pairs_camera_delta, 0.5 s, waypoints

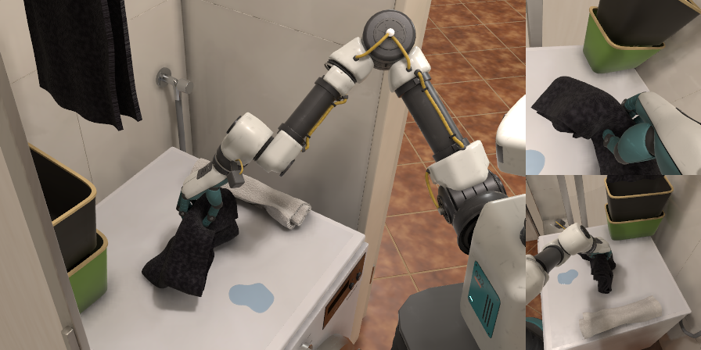R -119 95 1255, 7 80 60, -100 4 7, 13, tips 22 47 119, 20 77 125, 4 73 126, -13 71 122, -28 72 109. Camera 1029, 1 -76 -65

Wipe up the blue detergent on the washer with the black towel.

position x=+88 y=+48 z=-55 rotation rx=-3.2 ry=-7.1 rz=-10.0 grip=-13 thumb thumb_x=-2 thumb_y=+19 thumb_z=-10 index index_x=+1 index_y=-19 index_z=-4 middle middle_x=+1 middle_y=-12 middle_z=-4 ring ring_x=+0 ring_y=-1 ring_z=+0 little little_x=+0 little_y=+0 little_z=+0
